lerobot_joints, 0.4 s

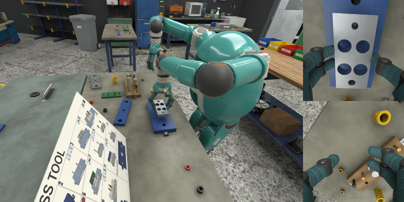R joints 94 72 -62 129 104 -93 34, 344 -180 169, 0 0 -100, 71 71 0, 45, tips 0 -32 146, 12 31 147, -12 30 146. L joints 99 58 -84 123 -88 78 86, 370 117 76, 1 1 -100, 100 0 1, 50, tips 0 33 145, 12 -34 146, -12 -34 146. Torso joints 472. Base. Camera 552 735 553, -17 -80 -57, -98 19 3
{"right_j1.pos": 93.6, "right_j2.pos": 71.8, "right_j3.pos": -62.5, "right_j4.pos": 129.1, "right_j5.pos": 104.3, "right_j6.pos": -93.1, "right_j7.pos": 34.3, "right_grip.pos": 35, "right_thumb_x.pos": 0.0, "right_thumb_y.pos": -31.5, "right_thumb_z.pos": 145.6, "right_index_x.pos": 11.5, "right_index_y.pos": 30.7, "right_index_z.pos": 146.6, "right_middle_x.pos": -11.5, "right_middle_y.pos": 29.9, "right_middle_z.pos": 146.4, "left_j1.pos": 98.5, "left_j2.pos": 57.9, "left_j3.pos": -83.8, "left_j4.pos": 122.8, "left_j5.pos": -88.0, "left_j6.pos": 78.4, "left_j7.pos": 85.7, "left_grip.pos": 39, "left_thumb_x.pos": 0.0, "left_thumb_y.pos": 33.1, "left_thumb_z.pos": 144.9, "left_index_x.pos": 11.5, "left_index_y.pos": -33.8, "left_index_z.pos": 146.4, "left_middle_x.pos": -11.5, "left_middle_y.pos": -33.8, "left_middle_z.pos": 146.3, "t1.pos": 472.0, "forward.pos": 0.0, "left.pos": 0.0, "turn_left.pos": 0.0}

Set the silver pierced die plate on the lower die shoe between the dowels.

{"right_j1.pos": 93.5, "right_j2.pos": 71.8, "right_j3.pos": -62.5, "right_j4.pos": 129.1, "right_j5.pos": 104.3, "right_j6.pos": -93.0, "right_j7.pos": 34.2, "right_grip.pos": 36, "right_thumb_x.pos": 0.0, "right_thumb_y.pos": -31.6, "right_thumb_z.pos": 146.0, "right_index_x.pos": 11.5, "right_index_y.pos": 30.6, "right_index_z.pos": 146.6, "right_middle_x.pos": -11.5, "right_middle_y.pos": 29.4, "right_middle_z.pos": 146.2, "left_j1.pos": 98.1, "left_j2.pos": 57.7, "left_j3.pos": -84.1, "left_j4.pos": 122.8, "left_j5.pos": -88.6, "left_j6.pos": 78.1, "left_j7.pos": 85.8, "left_grip.pos": 28, "left_thumb_x.pos": 0.0, "left_thumb_y.pos": 5.2, "left_thumb_z.pos": 135.9, "left_index_x.pos": 11.5, "left_index_y.pos": -12.4, "left_index_z.pos": 141.2, "left_middle_x.pos": -11.5, "left_middle_y.pos": -12.3, "left_middle_z.pos": 141.2, "t1.pos": 472.2, "forward.pos": -0.1, "left.pos": -0.1, "turn_left.pos": 0.0}
